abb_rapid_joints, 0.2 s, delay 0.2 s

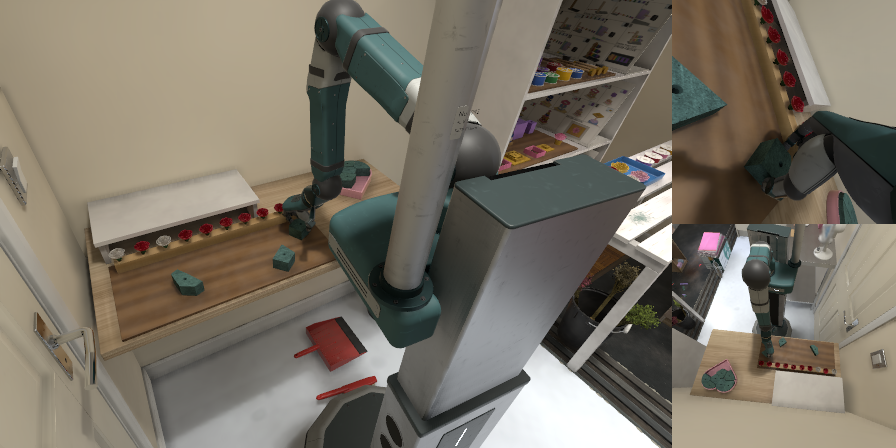R joints -16 60 123 -43 -26, 495 122 45, 17 -22 -96, 81 59 0, 30, tips 15 15 124, 15 77 125, 7 43 71. Torso joints 833. Base. Camera -331 417 734, 70 -36 -61, -41 -91 6
MoveAbsJ [-15.8,59.8,123.3,-43.3,-25.7], vmax, fine, tool0;
g_MoveTo 29.9;
Set_thumb [15.0,15.1,124.3];
Set_index [14.9,76.7,125.4];
Set_middle [6.5,43.2,70.6];
Set_torso [833.0];
Set_base [0.0,0.0,0.0];

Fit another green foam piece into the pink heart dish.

MoveAbsJ [-17.9,64.0,125.6,-57.8,-47.6], vmax, fine, tool0;
g_MoveTo 26.4;
Set_thumb [15.0,17.4,124.2];
Set_index [15.1,74.2,125.2];
Set_middle [6.5,43.2,71.2];
